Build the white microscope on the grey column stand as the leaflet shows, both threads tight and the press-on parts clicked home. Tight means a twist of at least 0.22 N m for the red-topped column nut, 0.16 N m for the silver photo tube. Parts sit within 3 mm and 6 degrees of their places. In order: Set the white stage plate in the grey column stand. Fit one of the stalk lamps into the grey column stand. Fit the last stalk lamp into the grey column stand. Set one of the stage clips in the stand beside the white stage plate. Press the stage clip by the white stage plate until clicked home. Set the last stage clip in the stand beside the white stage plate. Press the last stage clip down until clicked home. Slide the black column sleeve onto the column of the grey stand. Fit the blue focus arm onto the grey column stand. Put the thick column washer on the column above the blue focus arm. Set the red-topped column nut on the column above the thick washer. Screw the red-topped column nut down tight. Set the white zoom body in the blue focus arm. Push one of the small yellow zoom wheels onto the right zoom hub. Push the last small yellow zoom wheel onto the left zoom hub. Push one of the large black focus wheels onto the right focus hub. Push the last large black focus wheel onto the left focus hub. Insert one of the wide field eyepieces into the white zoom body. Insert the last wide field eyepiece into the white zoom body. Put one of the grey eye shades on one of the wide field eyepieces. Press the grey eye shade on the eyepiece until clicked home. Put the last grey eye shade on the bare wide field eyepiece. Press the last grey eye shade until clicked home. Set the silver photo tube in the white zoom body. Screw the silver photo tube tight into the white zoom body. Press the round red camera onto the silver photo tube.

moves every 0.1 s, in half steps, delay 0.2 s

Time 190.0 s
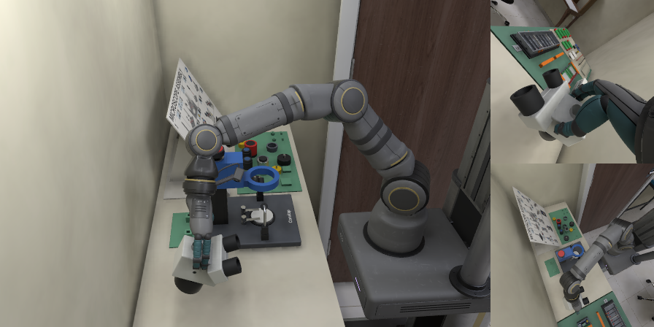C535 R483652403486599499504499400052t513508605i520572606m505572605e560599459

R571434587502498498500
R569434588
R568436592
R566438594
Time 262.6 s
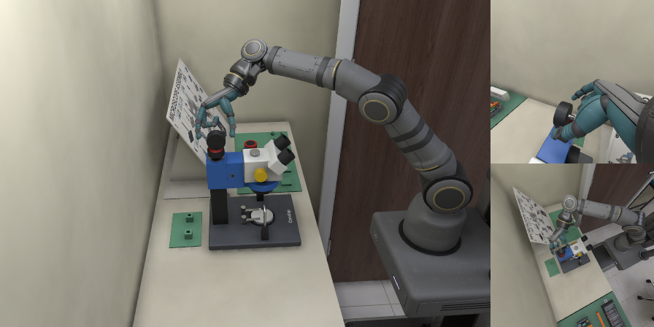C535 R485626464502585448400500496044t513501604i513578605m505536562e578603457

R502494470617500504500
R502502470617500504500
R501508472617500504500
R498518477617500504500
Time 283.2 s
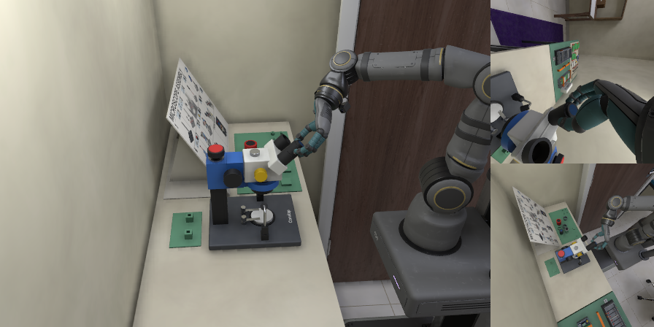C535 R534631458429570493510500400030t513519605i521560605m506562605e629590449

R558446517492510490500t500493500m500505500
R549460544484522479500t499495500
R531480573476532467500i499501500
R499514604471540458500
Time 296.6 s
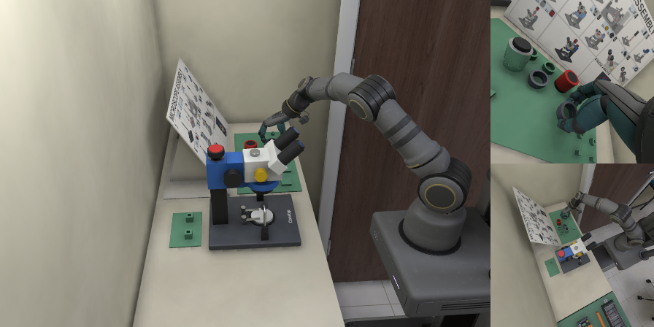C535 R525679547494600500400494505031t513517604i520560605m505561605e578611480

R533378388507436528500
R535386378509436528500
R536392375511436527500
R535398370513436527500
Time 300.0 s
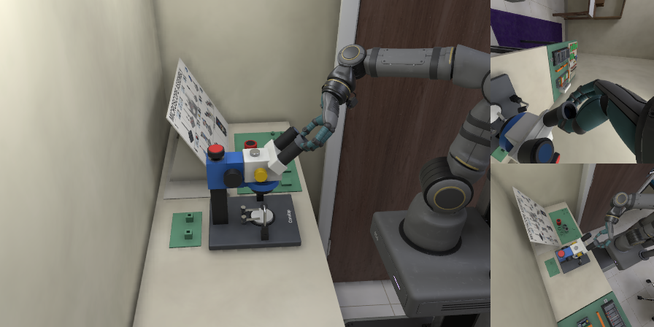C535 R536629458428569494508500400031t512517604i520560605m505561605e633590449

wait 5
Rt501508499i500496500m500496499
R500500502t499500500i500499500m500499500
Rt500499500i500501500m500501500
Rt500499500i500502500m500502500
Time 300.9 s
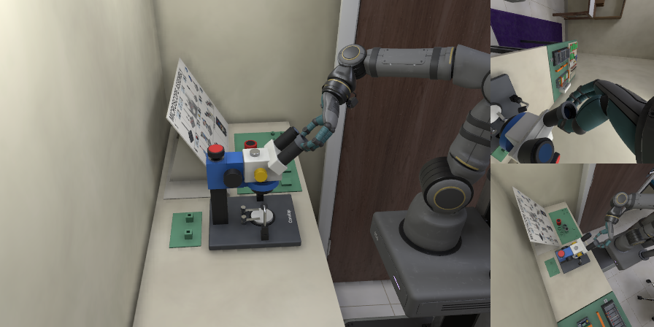C535 R536629458428569494508500400032t512517604i520561605m505562605e633590449

R500498502t500499500i500502500m500502500
R502494500t500498500i500503500m500503500
R506490501t500496500i500504500m500504500
R508490501t501497500
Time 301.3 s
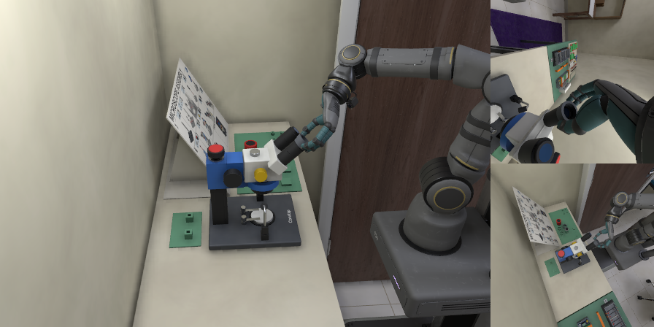C535 R536628458428569494508500400037t512514604i520564605m505565606e633590449

R508490501
R508490501i500501500
R506490501i500501500
R507490503
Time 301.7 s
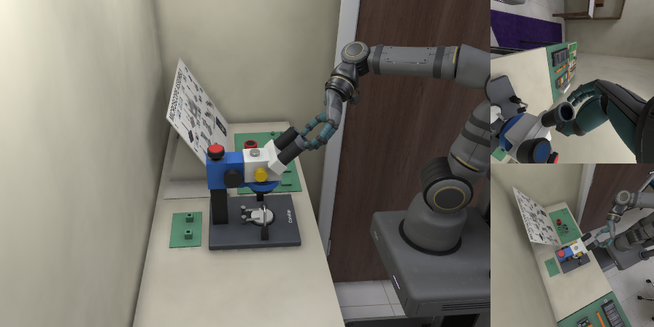C535 R538626458428569494508500400042t513512604i520566605m505567606e635591448

R506492503
hold
hold
hold
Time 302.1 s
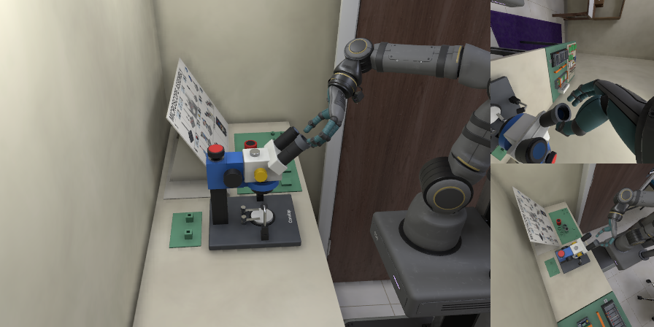C535 R539625459428569494508500400043t513512604i520567605m505567606e636591448

Rt500506500i500494500m500494500
Rt500511500i500489500m500488500
Rt500512500i500488500m500488500
Rt500503500i500497500m500497500
Rt500505499i499497499m500497499
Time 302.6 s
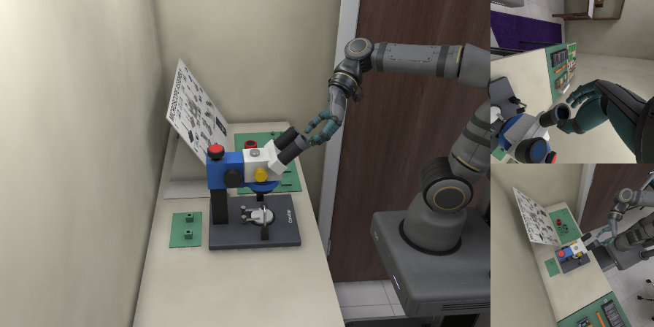C535 R539625459428569494508500400025t513520605i520558605m505558606e635591448

Rt500501500i500497500m500497500
Rt500504500i500496500m500495500
hold
Rt500506499i500498500m500497499
Rt500501500i500499500m500499500
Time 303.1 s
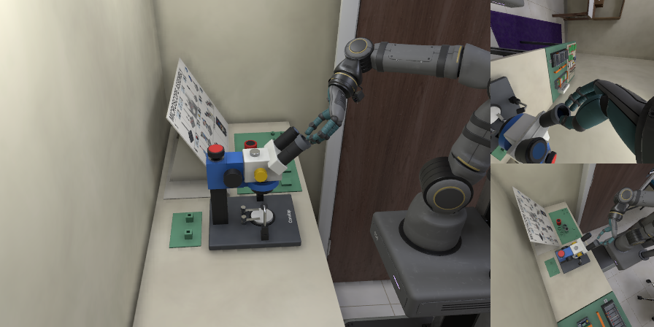C535 R539625459428569494508500400017t513524604i520553605m505553606e635591448

R496502499
R494504499m500501500
R492506500
R492508500
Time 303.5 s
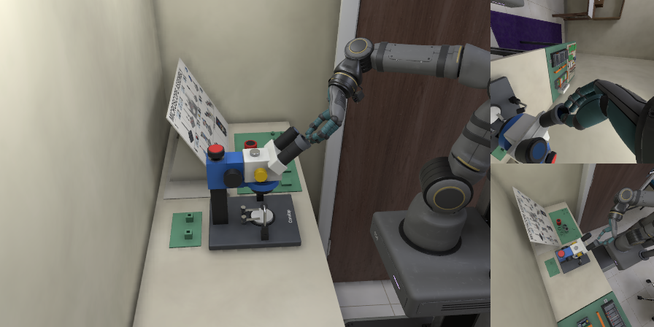C535 R539625459428569494508500400013t513527604i520552605m505552605e635591448

R492508500
R492508500
R488510500
R486512499
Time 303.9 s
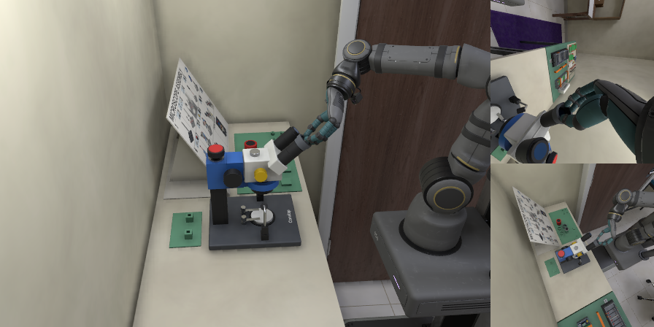C535 R538626458428569494508500400014t513526604i520552605m505553605e635591448

R486512499t500501500
hold
R487510502
hold
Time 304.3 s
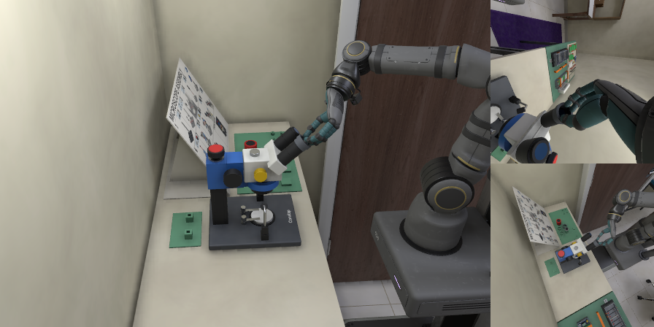C535 R538626458428569494508500400014t512526604i520552605m505553605e634591448

hold
R496504501t501493500i500507500m500506500
R504494503t501489500i500510500m500508500
R524478504497504495500t501487500i500511500
R542460512492510488500t500492500i500508500m500505500
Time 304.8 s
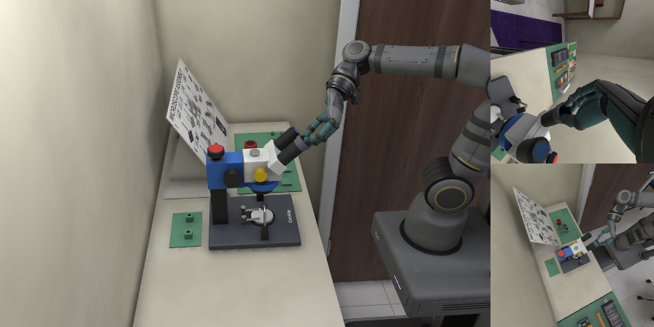C535 R538626458428569494508500400016t512526604i520554605m505555605e634591448

R551462532481524470500t500499500i500501500m500502500
R544476557472538454500t500499500i500501500m500504500
R525502584468550441500t500494500i500506500m500508500
R505524603469558437500m500508500
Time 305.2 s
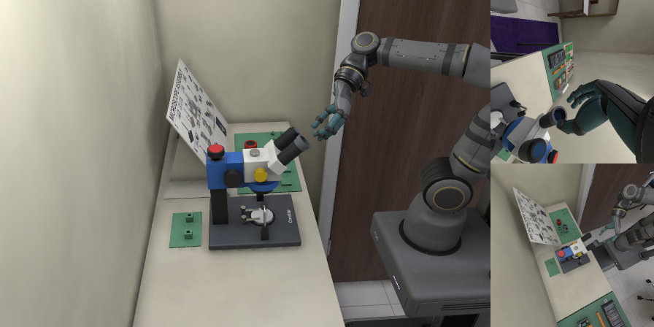C535 R545621462436576496499493400034t513516604i520563605m505561605e637592447

R484550617475562436500
R468566626481564437500
R457580630488560443500
R449588629495554452500
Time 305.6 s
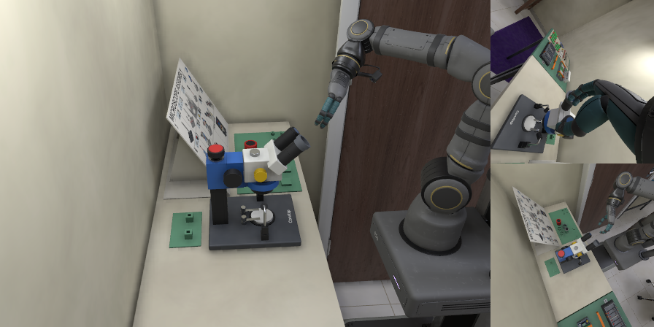C535 R547626480467595497460484410047t513510604i520569605m505569605e622589452

R442596625499542463500
R438600621501532474500
R434604614503518484500
R432606609
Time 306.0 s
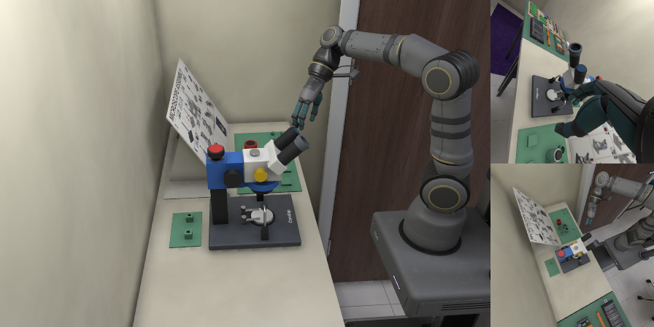C535 R539642502496600498431496428047t513510604i520569605m505570605e599593462

R428610602
R425614596
R424618581
R426616565
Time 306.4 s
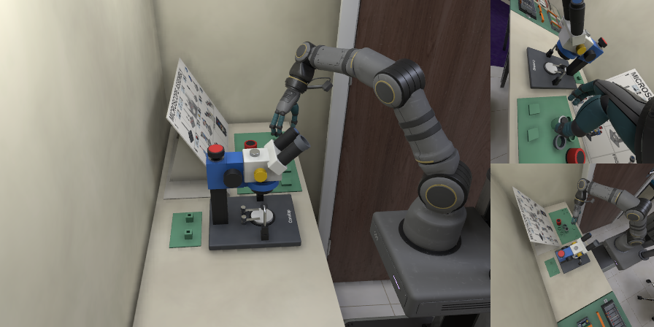C535 R527660521501600499427500432047t513510604i520569605m505570605e582607478

R445602541
R466582520
R485550505
hold
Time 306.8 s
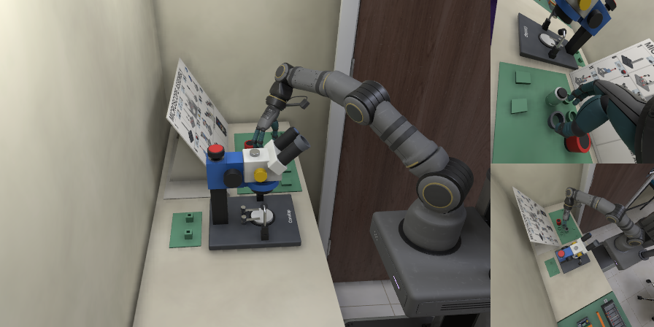C535 R516680532501600499427500432047t513510604i520569605m505570605e575623488

hold
hold
hold
hold
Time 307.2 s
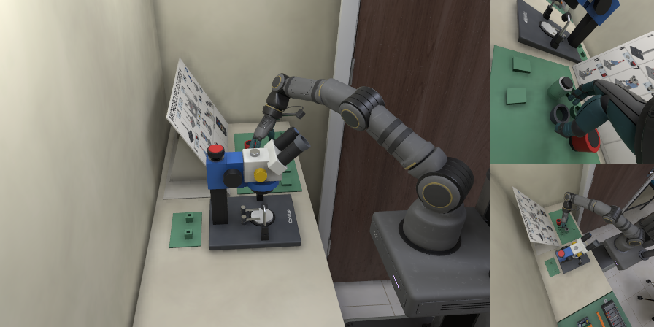C535 R515685532500600500427500432047t513510604i520569605m505570605e574624488

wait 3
R498510498
R498522498
R498532498
R498530500
R500520500
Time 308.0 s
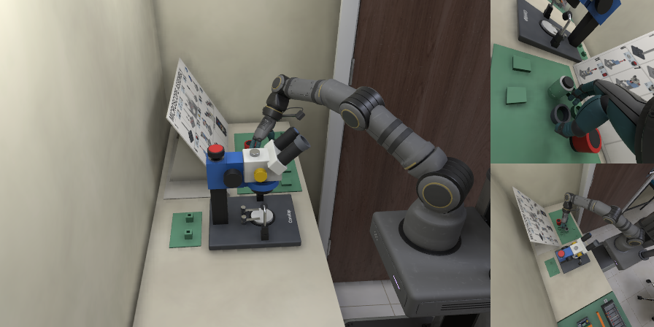C535 R515687532500600500427500431047t513510604i520569605m505570605e574625489

R500510500
hold
Rt500504500i500497500m500497500
Rt500509500i500492500m500492500
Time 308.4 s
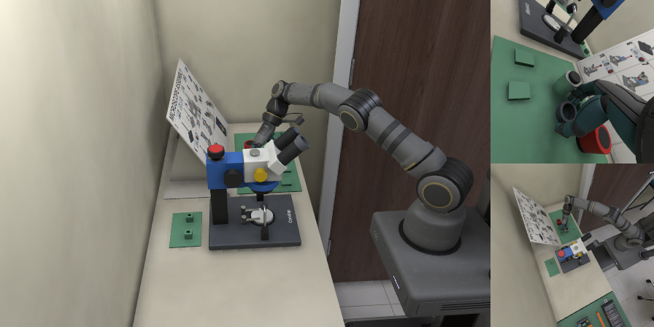C535 R515690532500600500427500431047t513510604i520569605m505570605e574626489

Rt500512500i500488500m500488500
Rt500501500i500497500m500497500
Rt500504500i500499500m500499500
Rt501511498i499497499m500498499
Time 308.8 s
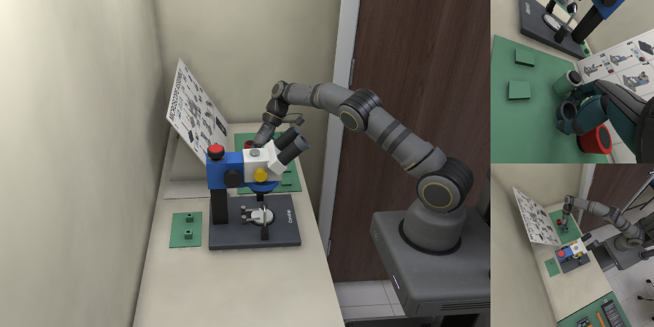C535 R515690532500600500427500431033t513516604i520562605m505562605e574626489

Rt501517497i499494499m500494498
Rt501514497i499493499
Rt501515497i499491499m500491498
hold
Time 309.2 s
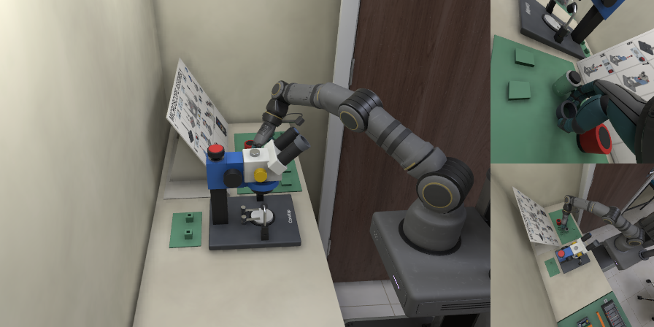C535 R515690532500600500427500431031t513519604i520563605m505562605e574626489

hold
hold
hold
R502470500500500502500
R506436499499498504500
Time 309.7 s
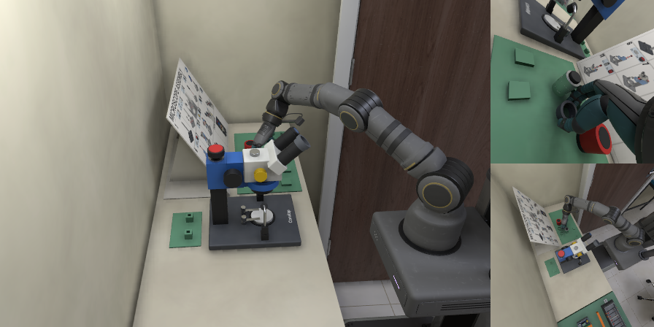C535 R515690532500600500427500431031t513518604i520562605m505562605e574626489

R514392501500496510500
R522366500499494514500
R526348501498492520500
R526344501500488522500
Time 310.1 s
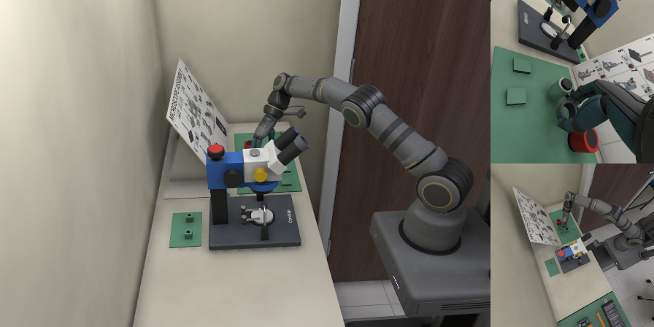C535 R517675532495600500429496430031t513518604i520562606m505561605e577619488

R528344501499488524500
R529344499501486527500
R530348493500486531500
R531358486500486531500
